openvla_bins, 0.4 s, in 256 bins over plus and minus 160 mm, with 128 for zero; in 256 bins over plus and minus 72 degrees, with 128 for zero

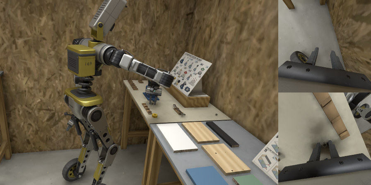R 102 80 1566, -11 93 36, -99 -14 6, 26. L -622 317 1830, -53 73 43, 21 -38 90, 40. Base. Camera 1448, 11 -92 -36

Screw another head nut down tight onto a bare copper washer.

128 128 128 129 128 128 1 128 128 128 128 128 128 92 128 128 128
